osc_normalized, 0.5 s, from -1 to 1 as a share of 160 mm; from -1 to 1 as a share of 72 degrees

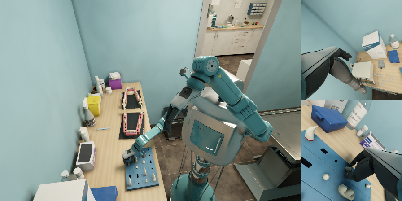R 480 -370 41, 0 0 -100, 80 -60 0, 11, tips 15 29 125, 15 65 125, 6 43 74. L 485 -5 693, 8 0 -100, -100 0 -8, 96, tips 15 12 123, 21 -106 124, 4 -106 125. Base. Camera 873 234 1108, -59 -56 -58, -69 73 -1

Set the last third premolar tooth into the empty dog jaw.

[0.002, -0.002, -0.012, 0.000, 0.000, 0.000, 0.92, -0.005, 0.034, 0.000, 0.000, -0.027, -0.005, 0.000, 0.000, 0.000, 0.000, 0.000, 0.000, 0.000, 0.000, 0.000, -1.00, 0.000, 0.000, 0.000, 0.000, 0.000, 0.000, 0.000, 0.000, 0.000, 0.000, 0.000, 0.000]
